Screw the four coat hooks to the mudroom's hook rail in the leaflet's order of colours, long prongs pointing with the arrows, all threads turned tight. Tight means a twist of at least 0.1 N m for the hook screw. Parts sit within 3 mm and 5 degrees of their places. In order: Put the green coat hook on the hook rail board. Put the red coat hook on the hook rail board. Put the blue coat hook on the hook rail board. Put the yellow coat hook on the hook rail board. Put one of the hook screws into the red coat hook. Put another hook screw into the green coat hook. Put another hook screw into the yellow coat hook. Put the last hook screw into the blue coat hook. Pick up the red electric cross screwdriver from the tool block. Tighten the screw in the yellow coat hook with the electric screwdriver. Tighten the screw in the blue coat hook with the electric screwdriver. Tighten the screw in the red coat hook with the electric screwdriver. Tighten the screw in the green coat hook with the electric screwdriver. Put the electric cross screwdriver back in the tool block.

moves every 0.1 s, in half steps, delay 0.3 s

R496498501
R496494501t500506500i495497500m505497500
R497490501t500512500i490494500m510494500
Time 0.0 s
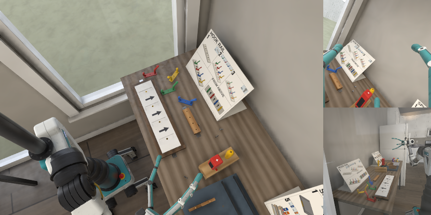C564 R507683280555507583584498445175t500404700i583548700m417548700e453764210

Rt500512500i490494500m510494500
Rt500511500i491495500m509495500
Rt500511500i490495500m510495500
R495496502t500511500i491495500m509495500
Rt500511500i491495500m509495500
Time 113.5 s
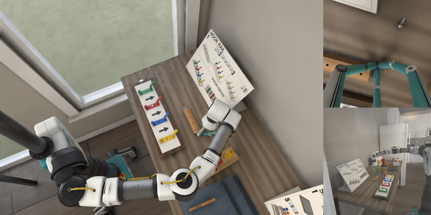C564 R537791349485599496514498401004t500493699i507505700m492505700e505706274

R501460503
R504448506
R505442504
R503456503
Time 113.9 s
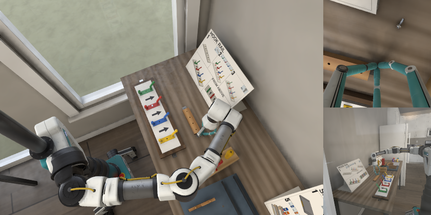C564 R537789349485599496514498401003t500494700i507505700m493504699e505705274

R499476502
hold
Rm503499499
hold
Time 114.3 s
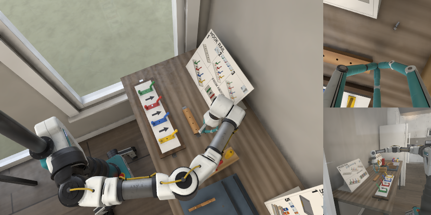C564 R538781350485599496514498401003t500494700i507505700m493504699e505701275

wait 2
R504504501500500494500
R511512504502500488500
R521520506504500482500
R525524507506500479500e501500492
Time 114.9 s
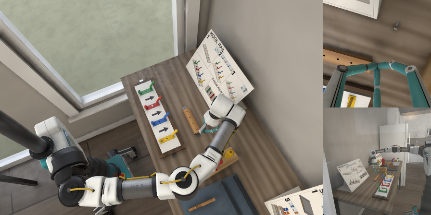C564 R538780350485599496514498401003t500494700i507505700m493504699e505701275

R523528506505500481500i494494497m502500500
R516526508503500486500
R508524507503500492500
R502522507
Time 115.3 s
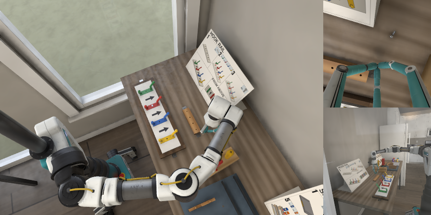C564 R543785351495600498514499401003t500494700i507505700m493504699e505701274

R497516508
R495514507
R495510507
R496508505
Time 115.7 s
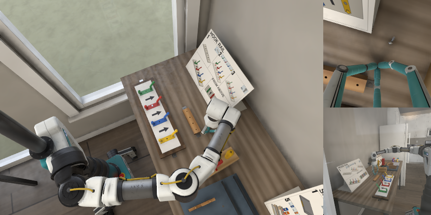C564 R545790353500600500514500401003t500494700i507505700m492505699e505702274

hold
R497500503
hold
hold
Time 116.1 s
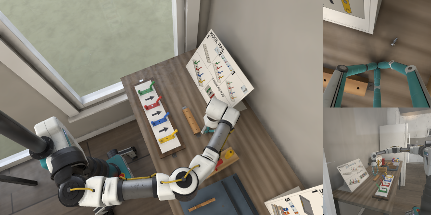C564 R545791354500600500514500401003t500494700i507505700m492505699e505703275

hold
Rt500502499i497497498m502499499
Rt500499500i500500501m500500501
Ri501500500m499501500
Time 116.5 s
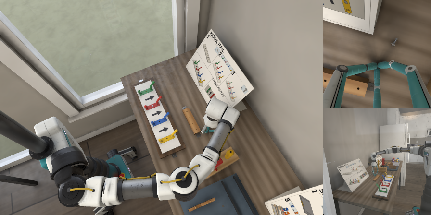C564 R545791354500600500514500401003t500494700i507505700m492505699e505703275

Rt500498500i501501500m498501500
Rt500498500i501501499
Rt500497500i502501500m498501500
Rt500491500i507504500m493504500
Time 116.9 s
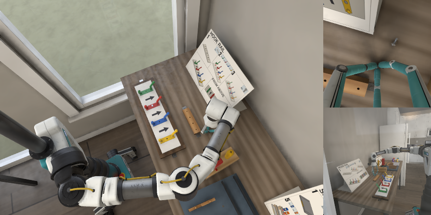C564 R545791354500600500514500401007t500492700i509506700m491506700e505703275

Ri506503500m494503500
Ri503501500m497501500
hold
hold
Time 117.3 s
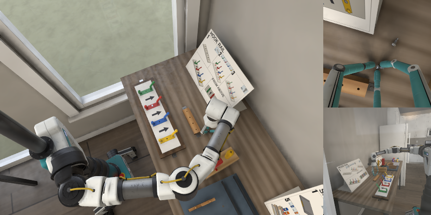C564 R545792354500600500514500401019t500485700i514509700m486508700e505703275

R497492501
R497482501
R497466501
R496452499
R496442499
R496448501
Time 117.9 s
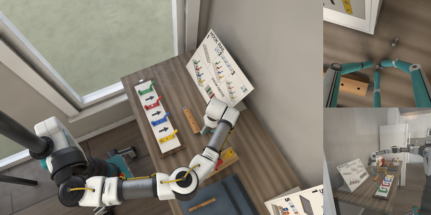C564 R545791354500600500514500401022t500483700i515509700m485508700e505703275

R497466501
hold
hold
hold
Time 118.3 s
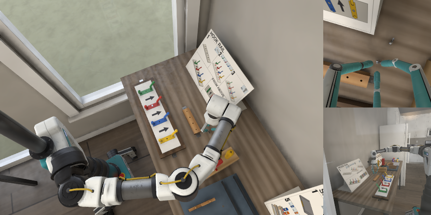C564 R545782354500600500514500401022t500483700i515509700m485508700e505699274

hold
hold
R498514499498474499500
R499532497498450499500
R498544495500446500500
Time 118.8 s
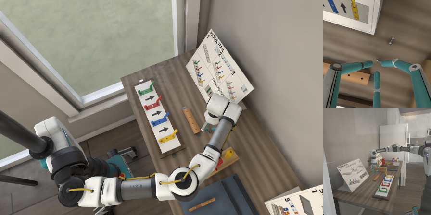C564 R545780354500600500514500401022t500483700i515509700m485508700e505698274

R497544497500462500500
R497538497501480498500
R498530499
R498518499
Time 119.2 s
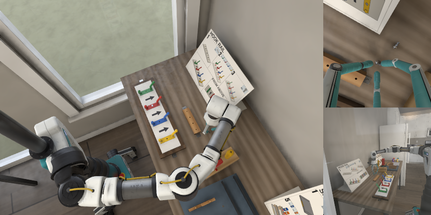C564 R545786353500600500538500408022t500483700i515509700m485508700e505701274

hold
hold
hold
R497498501t500505500i495497500m505498500
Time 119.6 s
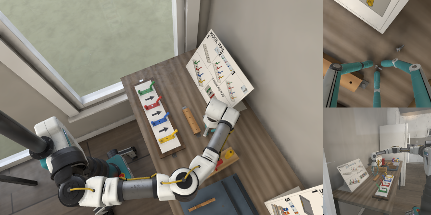C564 R546792353501600500544499410022t500483700i515509700m485508700e505704274

hold
Rt500505500i495497500m505497500
Rt500505500i495497500m504497500
Rt500505500i495497500m504497500
Rt500505500i495497500m505497500
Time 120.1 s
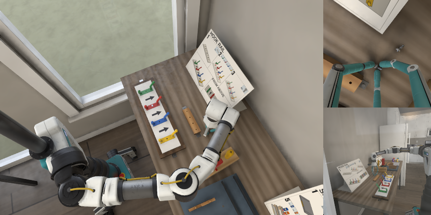C564 R546792353501600500543500410013t500487700i511506700m489507700e505704274

Rt500502499i497498499m502499499
Rt500505498i494496497m506497497
R496496501
R496490501
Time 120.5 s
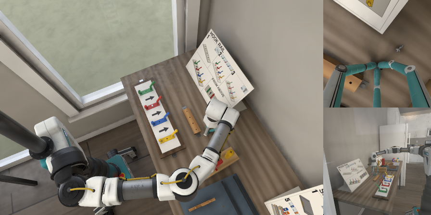C564 R546791353501600500543500410005t500491700i508504701m492504700e505704274

R497478501m504497498
R497464501
R497452501
R496444499
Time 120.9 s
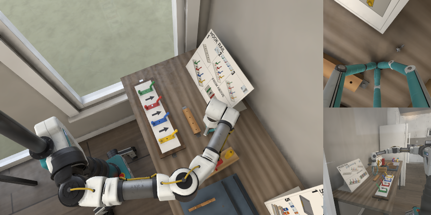C564 R545791353501600500543499410004t500491700i507504700m493504699e505704274

R498450499
R498466499
hold
hold
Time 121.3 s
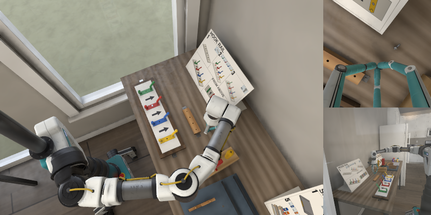C564 R545783353501600500544500410004t500491700i507504700m493504699e505701273

hold
R492472504500504500500
R481446510501508498500e498474499
R455432531503522492500e496460499
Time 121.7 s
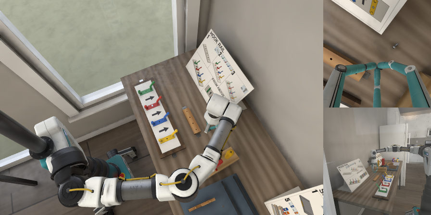C564 R546780353501600500543500410004t500491700i507504700m493504699e505699273

R425438550507534486500e496458499
R402454567511546483500m504496498e495462507
R391468573513552481500
R388478576515556482500
